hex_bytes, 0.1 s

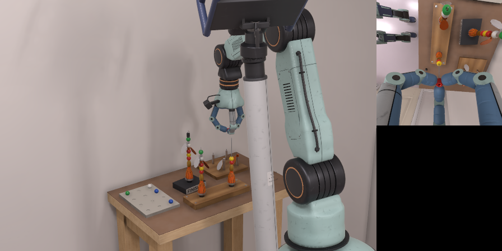R 112 723 1790, 0 100 0, -17 0 98, 9, tips 0 -13 132, 11 6 132, -11 6 132. Base. Camera 937, -1 36 93, 100 2 0

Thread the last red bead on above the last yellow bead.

7DD81281B80380B814FFF800800800800800800800800800800800800
